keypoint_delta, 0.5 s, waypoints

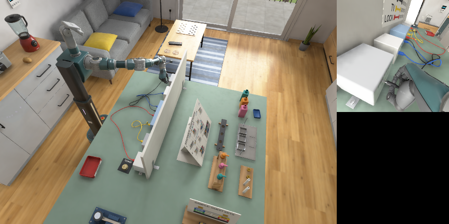R -18 1409 1424, 39 92 -10, -27 1 -96, 1, tips 20 35 106, 19 57 107, 7 45 63, -10 43 55, -22 42 50. Base. Camera 2289, -1 80 60, 100 1 0

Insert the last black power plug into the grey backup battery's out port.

R505501498498499496501499505t502516492i504484489m500500500r500500501l501499501 B500500500
